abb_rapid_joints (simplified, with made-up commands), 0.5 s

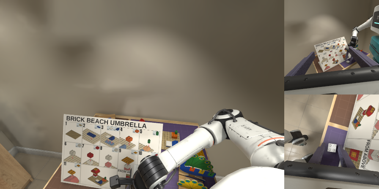R joints 48 51 -88 133 -141 68 32, 314 -106 35, 21 27 -94, 80 -61 0, 49. L joints 4 42 34 111 123 -93 134, 378 271 377, 27 -95 -16, -96 -28 4, 128. Torso joints 389. Base. Head -37 32. Camera 142 -54 620, 68 -51 -53, -60 -80 0
T_ROB_R: MoveAbsJ [48.0,51.2,-87.7,132.6,-140.5,68.3,32.2], v10, fine, tool0;
T_ROB_R: g_MoveTo 48.6;
T_ROB_L: MoveAbsJ [3.8,41.7,34.1,111.2,123.4,-92.9,134.2], v10, fine, tool0;
T_ROB_L: g_MoveTo 128.0;
Set_torso [389.1];
Set_base [0.0,0.0,0.0];
Set_head [-36.9,32.1];

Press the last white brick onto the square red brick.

T_ROB_R: MoveAbsJ [46.3,50.5,-88.5,130.6,-142.6,66.7,31.7], v40, fine, tool0;
T_ROB_R: g_MoveTo 8.6;
